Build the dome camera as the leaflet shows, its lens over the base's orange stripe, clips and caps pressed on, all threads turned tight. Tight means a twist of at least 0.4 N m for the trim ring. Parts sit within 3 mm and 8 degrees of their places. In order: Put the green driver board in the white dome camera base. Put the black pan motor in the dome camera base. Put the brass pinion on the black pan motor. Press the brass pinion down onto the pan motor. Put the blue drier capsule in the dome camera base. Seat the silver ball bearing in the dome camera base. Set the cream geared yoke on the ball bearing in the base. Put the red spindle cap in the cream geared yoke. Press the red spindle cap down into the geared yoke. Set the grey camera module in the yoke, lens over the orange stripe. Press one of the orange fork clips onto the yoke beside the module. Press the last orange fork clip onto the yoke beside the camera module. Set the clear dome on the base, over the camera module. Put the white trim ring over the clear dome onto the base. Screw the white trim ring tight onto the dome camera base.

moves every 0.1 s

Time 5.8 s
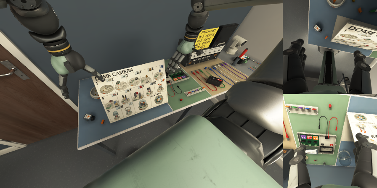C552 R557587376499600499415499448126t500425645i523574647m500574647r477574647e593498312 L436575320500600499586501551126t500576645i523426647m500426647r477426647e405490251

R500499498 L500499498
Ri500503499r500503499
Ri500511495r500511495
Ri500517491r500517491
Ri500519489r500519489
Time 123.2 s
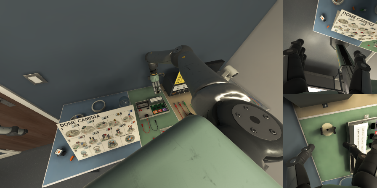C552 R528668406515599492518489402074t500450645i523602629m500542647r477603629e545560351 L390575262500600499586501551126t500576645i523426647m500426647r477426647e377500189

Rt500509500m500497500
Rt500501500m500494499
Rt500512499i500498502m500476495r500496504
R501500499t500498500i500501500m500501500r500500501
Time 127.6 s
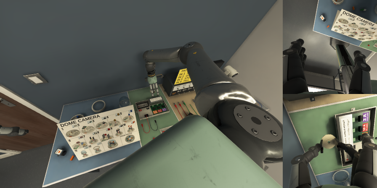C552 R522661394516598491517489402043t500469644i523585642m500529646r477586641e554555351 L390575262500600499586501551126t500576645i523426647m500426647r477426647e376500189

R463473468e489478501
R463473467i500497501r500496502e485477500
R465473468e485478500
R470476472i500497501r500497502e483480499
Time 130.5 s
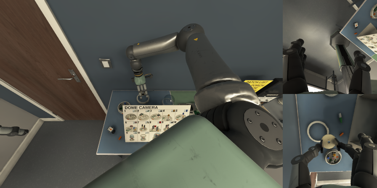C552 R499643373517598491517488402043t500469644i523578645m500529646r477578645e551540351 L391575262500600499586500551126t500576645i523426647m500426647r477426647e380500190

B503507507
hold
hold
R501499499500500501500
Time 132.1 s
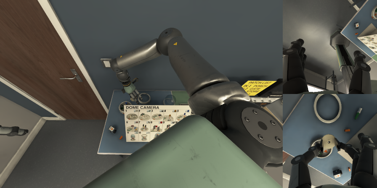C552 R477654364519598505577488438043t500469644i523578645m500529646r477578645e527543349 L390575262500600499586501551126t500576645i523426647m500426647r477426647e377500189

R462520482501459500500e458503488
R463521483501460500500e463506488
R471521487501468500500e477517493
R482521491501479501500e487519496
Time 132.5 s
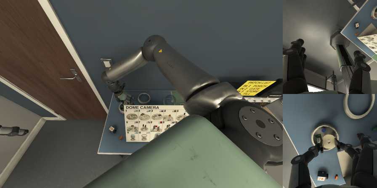C552 R462664358514598515598488485043t500469644i523578645m500529646r477578645e512548345 L390575262500600499586501551126t500576645i523426647m500426647r477426647e377500189

R492513496500489501500e494512498
hold
hold
hold
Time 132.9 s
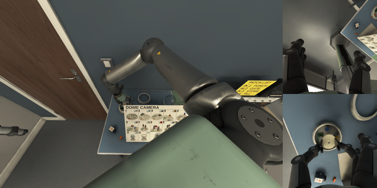C552 R461665358512598516599489491043t500469644i523578645m500529646r477578645e510550344 L390575262500600499586501551126t500576645i523426647m500426647r477426647e377500189

R501500499
R501502500501502500500
R501504502501504500500
R501504502501504500500
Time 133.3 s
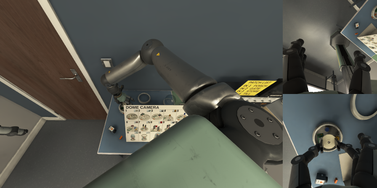C552 R460667358513598516599489488043t500469644i523578645m500529646r477578645e510551344 L390575262500600499586501551126t500576645i523426647m500426647r477426647e377500189

R502504501
R502504500500501500500
R502504500
R501504499
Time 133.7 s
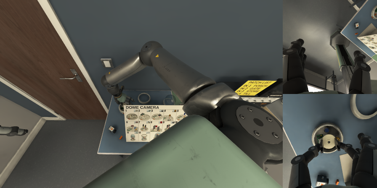C552 R461669358514598516598489486043t500469644i523578645m500529646r477578645e509553344 L390575262500600499586501551126t500576645i523426647m500426647r477426647e377500189

R501504499
R501504500
R501504500
R502504499
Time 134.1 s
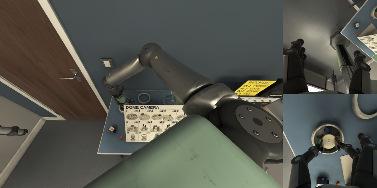C552 R460671358514598516598489486043t500469644i523578645m500529646r477578645e509554344 L390575262500600499586501551126t500576645i523426647m500426647r477426647e377500189

R502504499
R502503500e499507500
R501502500e500508500
hold
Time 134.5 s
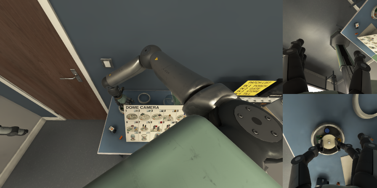C552 R460672359514598516598489486043t500469644i523578645m500529646r477578645e509556344 L390575262500600499586501551126t500576645i523426647m500426647r477426647e377500189

R501499499
hold
hold
hold
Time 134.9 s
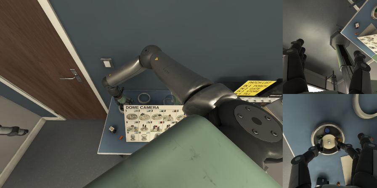C552 R460672358514598516598489486043t500469644i523578645m500529646r477578645e509556344 L390575262500600499586501551126t500576645i523426647m500426647r477426647e377500189

hold
hold
Rt500511498m500483496
Rt500501500m500498500
Rt500499500m500501500
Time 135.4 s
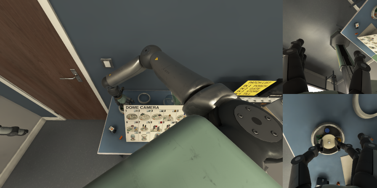C552 R460672358514598516598489486045t500468645i523578645m500531647r477578645e509556344 L390575262500600499586501551126t500576645i523426647m500426647r477426647e377500189

hold
Rt500499500
Rt500499500m500500499
Rt500496500m500504500
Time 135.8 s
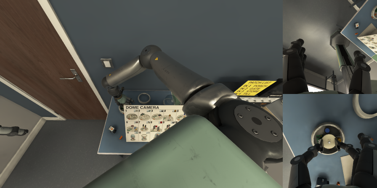C552 R460672358514598516598489486047t500467645i523578645m500532646r477578645e509556344 L390575262500600499586501551126t500576645i523426647m500426647r477426647e377500189

Rt500494500i500511494m500505500r500512493
Ri500517491r500517490
Rt500497500i500515492r500518489
R501492500t500499500i500512492m500501500r500513491
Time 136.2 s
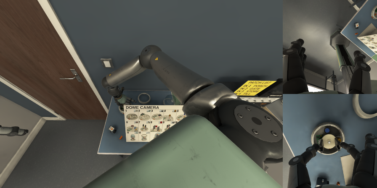C552 R460672358514598516598489486057t500462645i523593637m500536646r477595636e509556344 L390575262500600499586501551126t500576645i523426647m500426647r477426647e377500189

R501478500i500510492r500509493
R505467499r500506495
R511462497
R520461496i500503498r500502498e521469506
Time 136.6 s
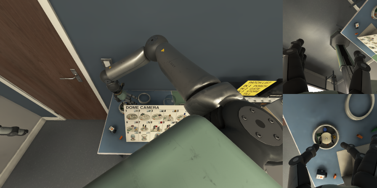C552 R463658358513598516598489486057t500462645i523601630m500536646r477602630e514548346 L390575262500600499586501551126t500576645i523426647m500426647r477426647e377500189

R531460495
R538459494
R540459493r500502498
R541459493i500501499r500503497
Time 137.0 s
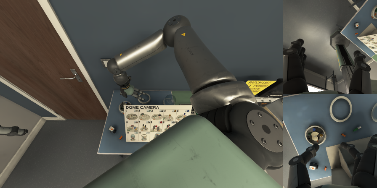C552 R479640355513598517598489486057t500462645i523601630m500536646r477600631e530534349 L390575262500600499586501551126t500576645i523426647m500426647r477426647e377500189

R540459493e541469497
R539459493e538464491
R539459493e541468489
R540459493e542471486
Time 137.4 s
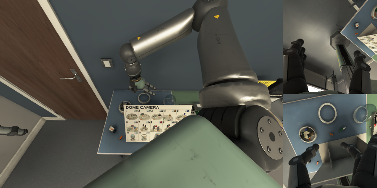C552 R496622352513598517598489486057t500462645i523601630m500536646r477600631e550520346 L390575262500600499586501551126t500576645i523426647m500426647r477426647e377500189

R540459493e542470482
R538462494e541477481
R532467494e536485483
R522477496e523488486
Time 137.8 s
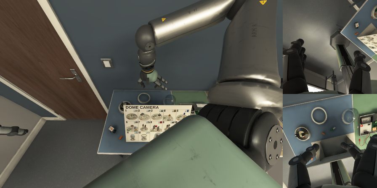C552 R511607350513598517598489486057t500462645i523601630m500536646r477600631e568510338 L390575262500600499586501551126t500576645i523426647m500426647r477426647e376500189

R510488498499500499500
R502497499
hold
hold
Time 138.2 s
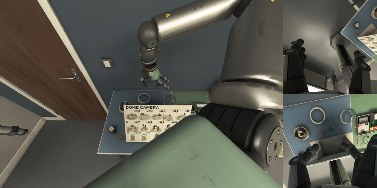C552 R512605350514598516598488486057t500462645i523601630m500536646r477600631e571508335 L390575262500600499586501551126t500576645i523426647m500426647r477426647e377500189

hold
hold
B498505493
B493514479
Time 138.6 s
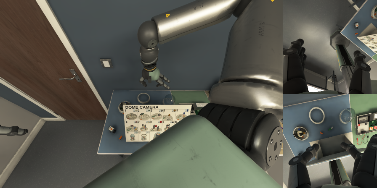C552 R512605350514598516598488486057t500462645i523601630m500536646r477600631e569508336 L390574262500600499586501551126t500576645i523426647m500426647r477426647e377500188

B489525462
B485534449
B483541440
B481544434
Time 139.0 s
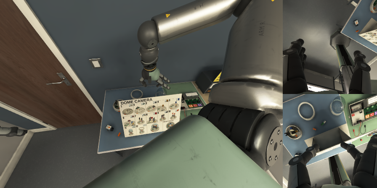C552 R512605350514598516598488486057t500462645i523601630m500536646r477600631e568508339 L390574261500600499586501551126t500576645i523426647m500426647r477426647e378500188

B481546431
B482543435
B484539441
B487532451
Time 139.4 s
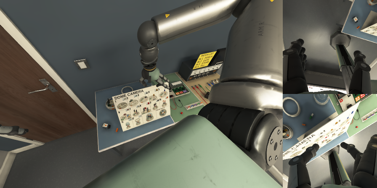C552 R512605351514598516598488486057t500462645i523601630m500536646r477600631e570508337 L390575262500600499586501551126t500576645i523426647m500426647r477426647e377500191

B490523464
B494512480
hold
hold
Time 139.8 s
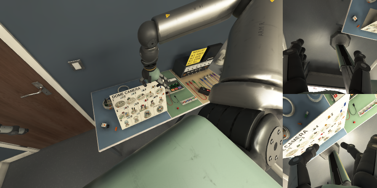C552 R513605351514598516598488486057t500462645i523601630m500536646r477600631e571508336 L390575262500600499586501551126t500576645i523426647m500426647r477426647e377500191

hold
hold
hold
hold
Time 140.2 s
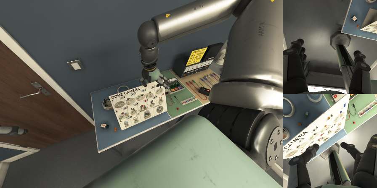C552 R512605350514598516598488486057t500462645i523601630m500536646r477600631e570508335 L390575262500600499586501551126t500576645i523426647m500426647r477426647e376500189

R513511498499507501500t500503500m500497500r500502498
R528525500498515502500t500506500m500494500
R539533502498520503500t500510500m500490500
R543536502498522503500t500512500m500489500r500503497
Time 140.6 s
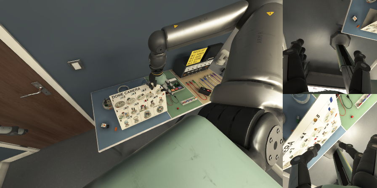C552 R525616351514599510593491464045t500468645i523601630m500530646r477599632e580516336 L390575262500600499586501551126t500576645i523426647m500426647r477426647e377500189

R544537500498523504500t500502500i500501499m500497500r500503497
R542536499498523504500t500508498i500499501m500488497r500501499e540535489
R541535498498523503500t500501500i500501499m500499500r500504497e540540485
R541536499499523503500t500504501i500502498m500497501e542551480
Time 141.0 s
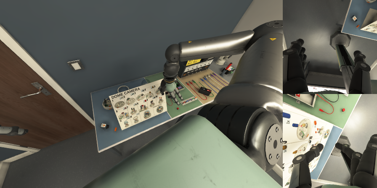C552 R540631351510599503578494438031t500473644i523601631m500522645r477599633e598533331 L390575262500600499586501551126t500576645i523426647m500426647r477426647e376500189

R542537499500523504500t500502500i500502498m500498500e542553472
R543537499500523504500t500510498i500499501m500485496r500499501e537545468
R542538499500522504500t500502500i500502498m500500501r500501499
R539539499501522503500t500505499i500502498m500495499r500499501e523526470
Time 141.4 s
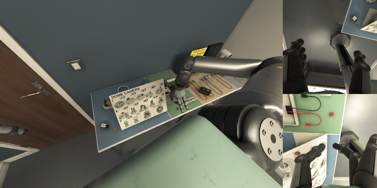C552 R558647351504600499552497415019t500478644i523600632m500515644r477602630e615554317 L390574262500600499586501551126t500576645i523426647m500426647r477426647e376500189

R530543499501520503500t500497501i500503497m500508502r500501499e513512482
R519546499501515502500i500504497m500505501e504502496
R510543499501508501500
R502535499i500503497
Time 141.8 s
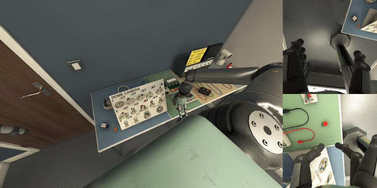C552 R567668351501600499531499405027t500476644i523602630m500521646r477601630e617557314 L390575262500600499586501551126t500576645i523426647m500426647r477426647e376500190

R499519499501500500500i500501499
Rr500502498
R500499498
hold
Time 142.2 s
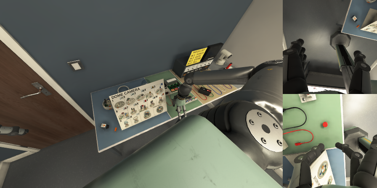C552 R567673351501600500531500405028t500476645i523603629m500522647r477601631e615557316 L390575262500600499586501551126t500576645i523426647m500426647r477426647e376500189

R502500500501502500500
R511505506501514500500
R521511512500527500500
R524517513500533500500
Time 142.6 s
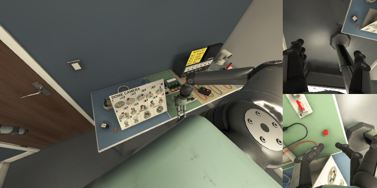C552 R572676354501600500510500401028t500476645i523603629m500522647r477601631e616557316 L390575262500600499586501551126t500576645i523426647m500426647r477426647e376500190

R521521511501532500500e494503506
R513520506501520500500e495506506 Le500501501
R504516501
R501510498
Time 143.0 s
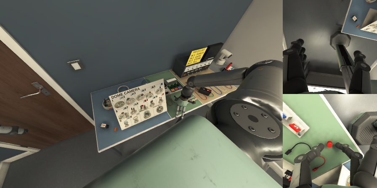C552 R578685357500600500480500402029t500476645i523603629m500522647r477601631e613558319 L390575262500600499586501551126t500576645i523426647m500426647r477426647e376500189

R499502499501500500500
hold
hold
hold
hold
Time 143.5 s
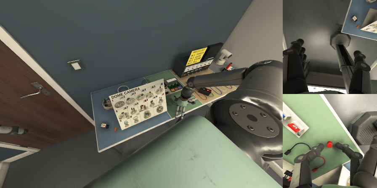C552 R578685358500600501480501402029t500476645i523603629m500522647r477601631e613559319 L390575262500600499586501551126t500576645i523426647m500426647r477426647e376500189

hold
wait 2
R499500500t500503500m500497500r500502498
Rt500504500m500495500
R500499499499500500500
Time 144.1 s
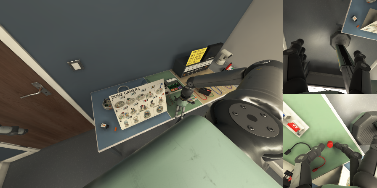C552 R577685358500600500480500402023t500478645i523603629m500519647r477601631e613559320 L390575262500600499586501551126t500576645i523426647m500426647r477426647e376500189

Rt500504500m500495500r500502498
Rt500504500m500495500
Rt500504500m500495500
Rt500504500m500495500
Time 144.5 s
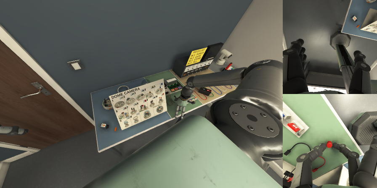C552 R577685358500600500480500402014t500482645i523603629m500514647r477600632e612559320 L390575262500600499586501551126t500576645i523426647m500426647r477426647e376500189

Rt500504500m500495500
Rt500501500m500498499
Rt500503499i500497502m500493497r500501499
Rt500506497i500494505m500489494r500498502
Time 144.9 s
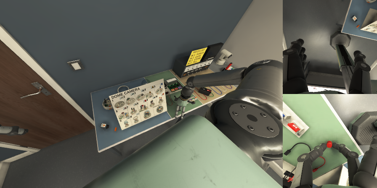C552 R577685358500600500480500402012t500483645i523601630m500513646r477599632e612559320 L390575262500600499586501551126t500576645i523426647m500426647r477426647e376500189

Rt500508497i500494505m500487495r500495504
Rt500508497i500494505r500493505
Rt500508497i500494505r500493505
Ri500493505r500493505
